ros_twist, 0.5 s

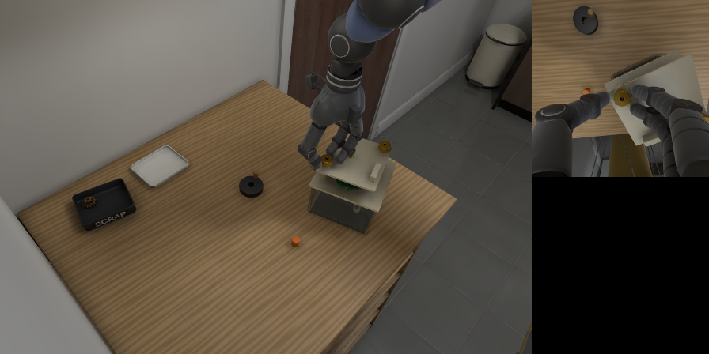R 644 -111 178, 0 1 -100, -28 -96 -1, 30, tips 0 -27 177, 15 25 178, -15 26 178. Base. Camera 386 428 754, 41 -53 -74, -77 -63 3

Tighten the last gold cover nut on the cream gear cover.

twist: {linear: {x: -0.006, y: -0.001, z: -0.006}, angular: {x: -0.02, y: 0.00, z: 1.84}}
gripper: {position: 0.030}
thumb: {thumb_x: 0.000, thumb_y: 0.000, thumb_z: 0.000}
index: {index_x: 0.000, index_y: 0.000, index_z: 0.000}
middle: {middle_x: 0.000, middle_y: 0.000, middle_z: 0.000}
cmd_vel: {linear: {x: 0.000, y: 0.000}, angular: {z: 0.000}}
